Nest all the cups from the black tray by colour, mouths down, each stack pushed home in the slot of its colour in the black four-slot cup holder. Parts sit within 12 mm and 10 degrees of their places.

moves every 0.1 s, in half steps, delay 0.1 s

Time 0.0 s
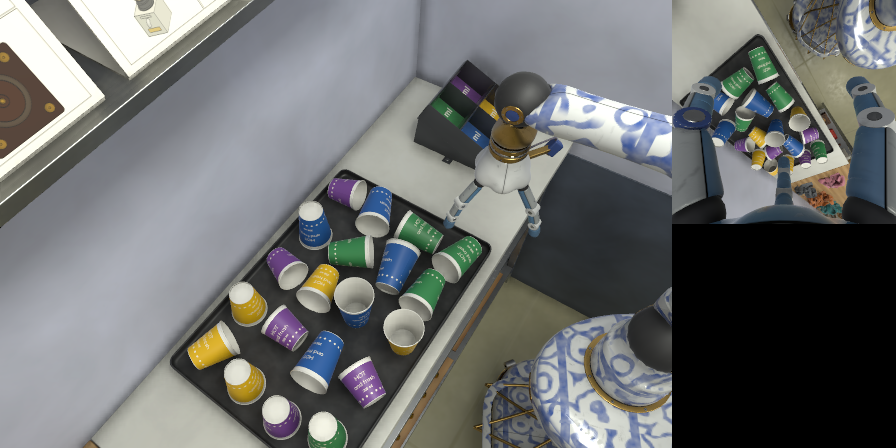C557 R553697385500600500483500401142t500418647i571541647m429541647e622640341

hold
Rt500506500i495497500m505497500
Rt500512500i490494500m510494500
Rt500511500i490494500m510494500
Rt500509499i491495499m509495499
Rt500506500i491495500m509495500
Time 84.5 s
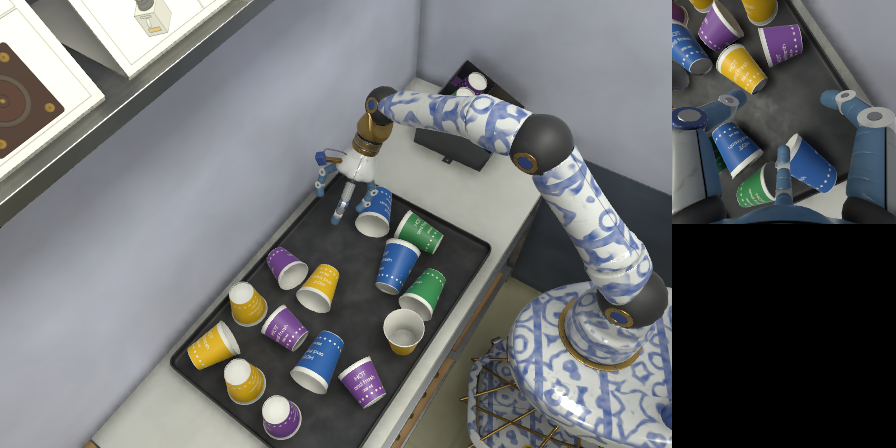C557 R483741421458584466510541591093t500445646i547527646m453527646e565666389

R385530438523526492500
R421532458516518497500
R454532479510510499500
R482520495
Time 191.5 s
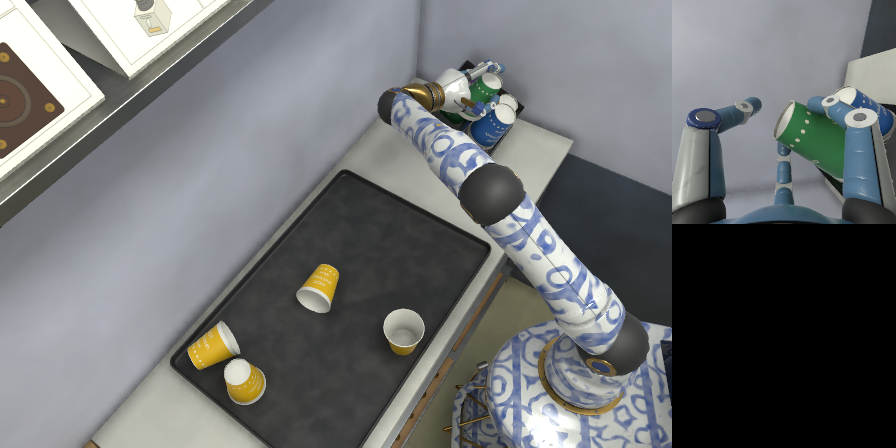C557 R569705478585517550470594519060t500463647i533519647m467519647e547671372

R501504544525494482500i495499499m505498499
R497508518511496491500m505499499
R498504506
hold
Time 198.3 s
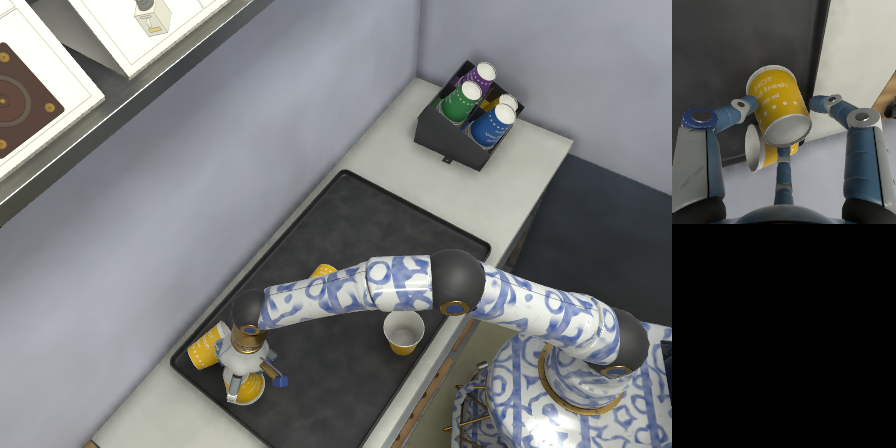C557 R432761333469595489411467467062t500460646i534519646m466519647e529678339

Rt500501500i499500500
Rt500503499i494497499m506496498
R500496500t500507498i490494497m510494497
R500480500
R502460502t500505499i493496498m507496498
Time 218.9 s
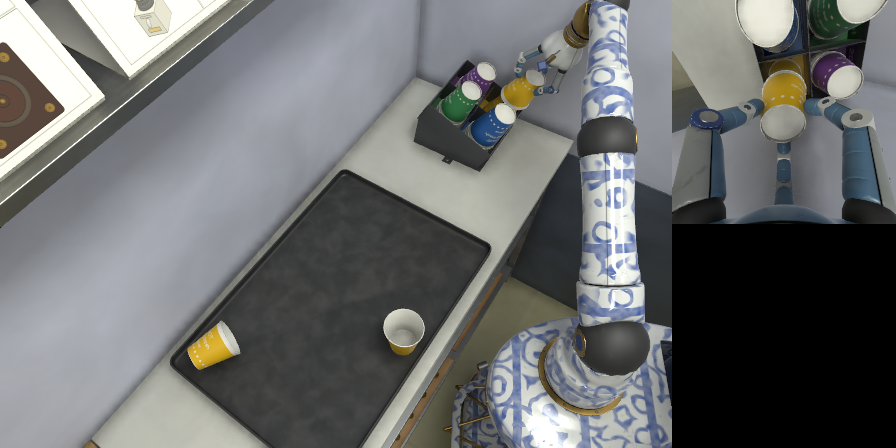C557 R601726497468592523482470594051t500466646i529516646m471517646e603681405

R494510502
R486522507
R481538509
R481548511i497498499
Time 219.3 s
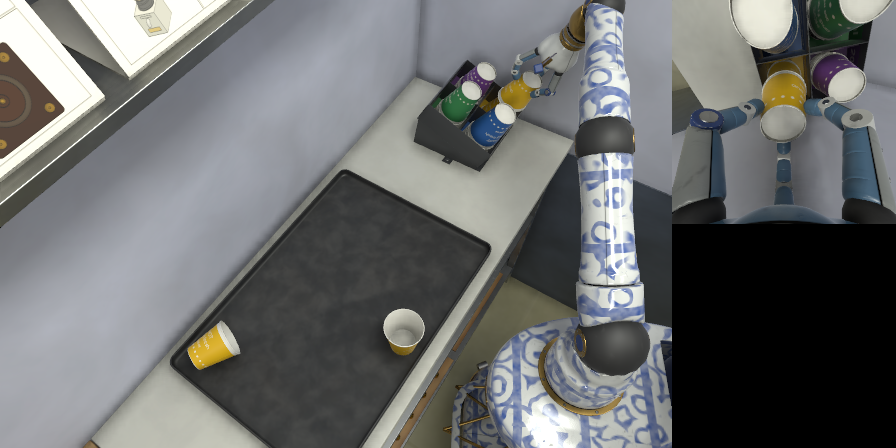C557 R599728498467592523482470594051t500466646i529517646m471516646e602681405

R481552513
R481552515
R483548513m503498499
R485540511
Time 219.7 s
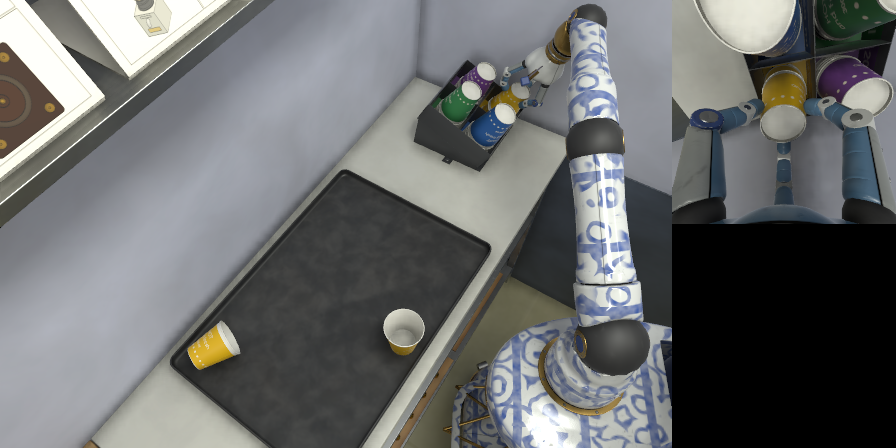C557 R595740501467592523482470594051t500466646i529516646m471516646e599685407

R488530507t500501500i499500500m501499500
R492518505t500499500i501500500m500501500
R496512502t500499500i501500500m499501500
R498508502t500498500i502501500m499501500
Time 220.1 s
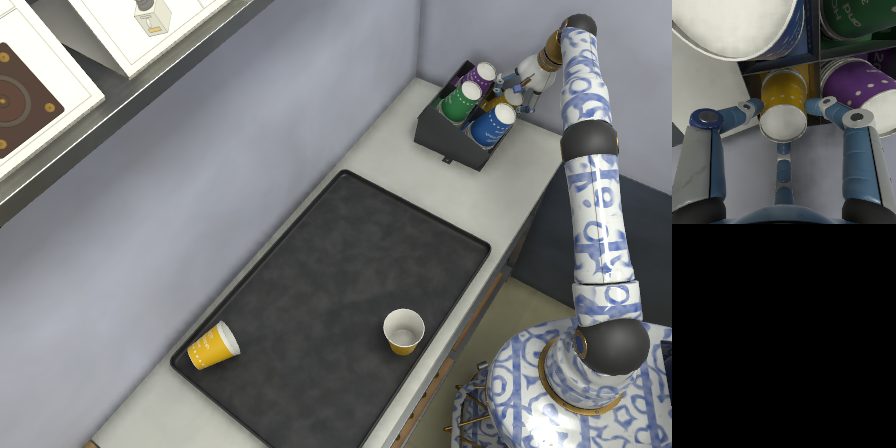C557 R593746503467592523482470594053t500465647i530517646m470517646e598687408

R498504502t500498500i502501500m498501500
Rt500495500i504503500m495502500
Rt500493500i506504500m493504500
hold
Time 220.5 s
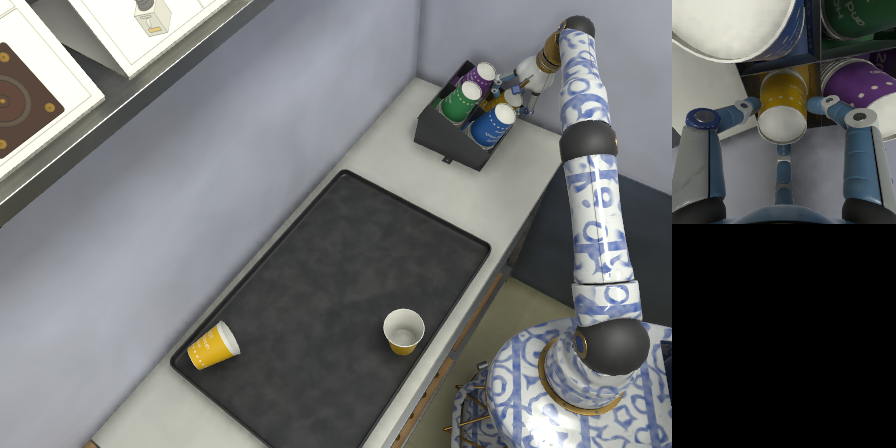C557 R592747503467592523482470594061t500461647i533519646m467519646e598688408

hold
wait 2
R502498500
hold
hold
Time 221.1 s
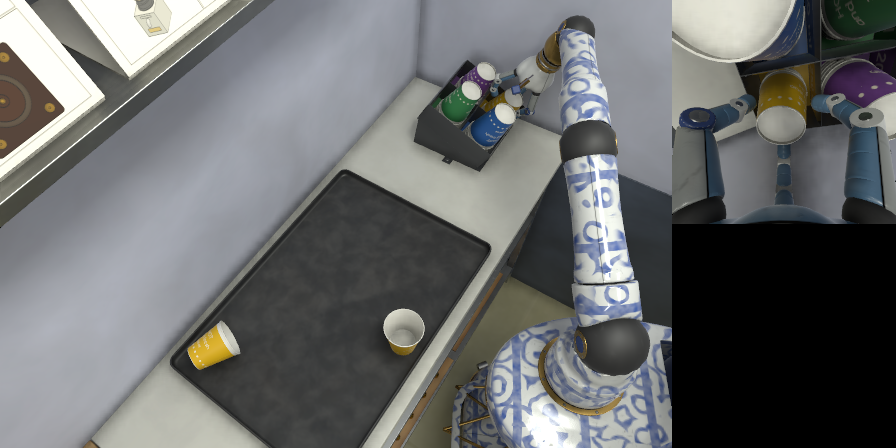C557 R592747503467592523482470594070t500457647i537521646m463522646e598688408

hold
R508478493
R515452485
R515424465498498500500
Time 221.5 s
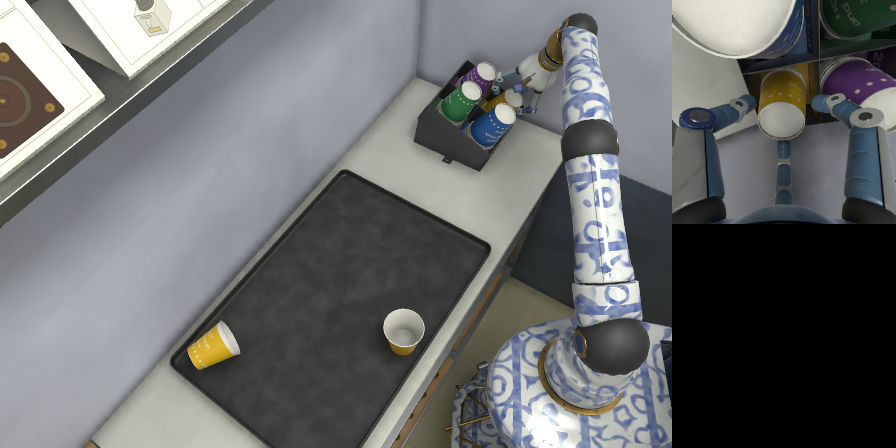C557 R594744502467592523482470594070t500457647i537521646m463522646e598687408

R508410441494496498500
R481418409490492497500e463414439
R451440385486486495500t500497500i503502500m497502500e446408422
R428460371483480491500t500491500i508505500m492504500
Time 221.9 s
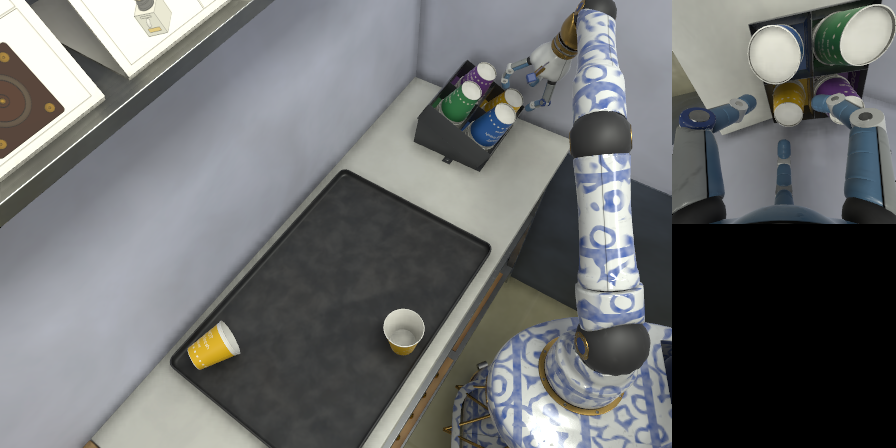C557 R592727488468593518478474594071t500456647i537522646m463522646e596673399

R422472365481478487500t500486500i512507500m488507500
R418478364481476485500t500488500i511506500m489506500
R416484364483474485500
R416490364485472483500
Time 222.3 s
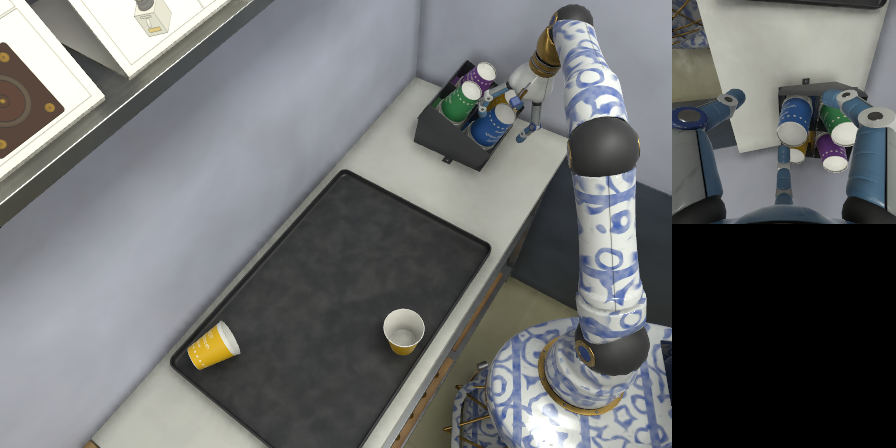C557 R576722459474597503461486591098t500443647i549528646m451528646e585655379

R416494364487470481500
R414498364491468481500
R414504362493466480500
R416512362496464478500
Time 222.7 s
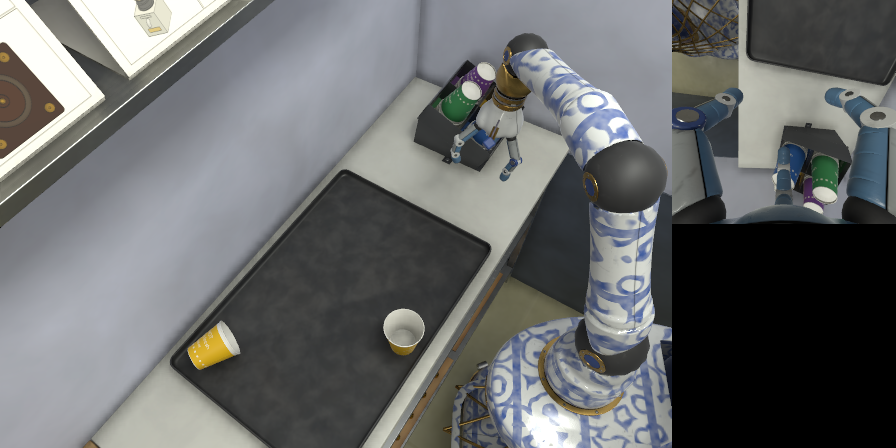C557 R559721430488599494442498581101t500441647i551529646m449529646e584646358

R416518362498462478500
R416522362503462480500
R416526364505462480500
R416532364509460481500
